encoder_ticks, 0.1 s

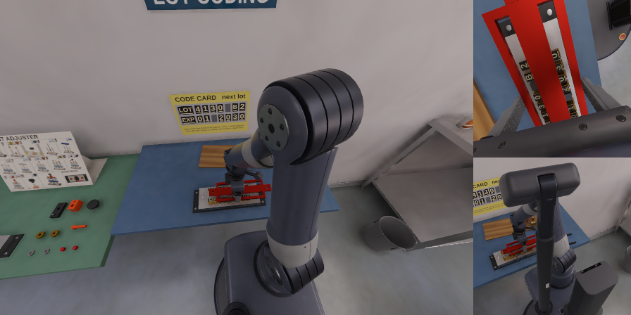R joints -21 24 117 -1 39 113, 349 108 88, 0 -1 -100, -100 3 0, 92. Torso joints 542. Base. Head -6 50. Camera 17 146 713, 63 -7 -77, -11 -99 0
1812,2321,3382,2039,2490,3332,92,542,0,0,2048,1977,2621

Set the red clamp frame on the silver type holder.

1746,2350,3345,2046,2495,3381,82,542,0,0,2048,1977,2621
